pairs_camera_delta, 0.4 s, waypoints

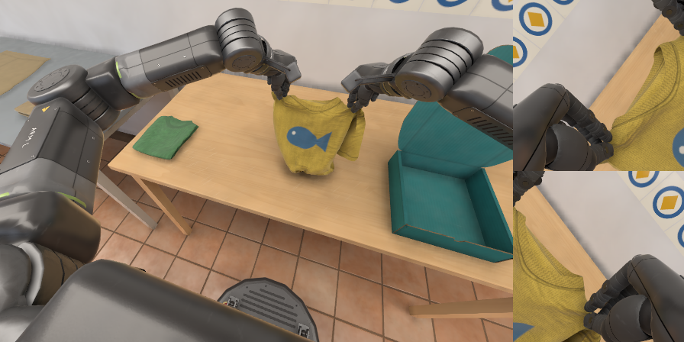R 244 -165 500, 10 38 92, -8 -92 38, 0, tips 16 38 125, 22 51 126, 1 49 127, -13 47 121, -28 49 110. L 68 -210 538, 10 38 92, -64 73 -23, 0, tips 16 -37 125, 22 -51 126, 6 -48 126, -13 -47 122, -28 -49 109. Base. Head 18 51. Camera 565, -2 -59 -80

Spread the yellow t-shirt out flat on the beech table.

R: position x=-1 y=-30 z=-44 rotation rx=+2.9 ry=+1.1 rz=-0.3 grip=+1 thumb thumb_x=+3 thumb_y=+34 thumb_z=-17 index index_x=-3 index_y=-19 index_z=-9 middle middle_x=+3 middle_y=-11 middle_z=-6 ring ring_x=+0 ring_y=+0 ring_z=+0 little little_x=+0 little_y=+0 little_z=+0 | L: position x=+0 y=-30 z=-44 rotation rx=+3.3 ry=-0.1 rz=-1.2 grip=+1 thumb thumb_x=+3 thumb_y=-34 thumb_z=-16 index index_x=-3 index_y=+20 index_z=-9 middle middle_x=+0 middle_y=+10 middle_z=-6 ring ring_x=+0 ring_y=-1 ring_z=+0 little little_x=+0 little_y=-1 little_z=+0 | base forward=+0 left=+0 turn_left=+0.0
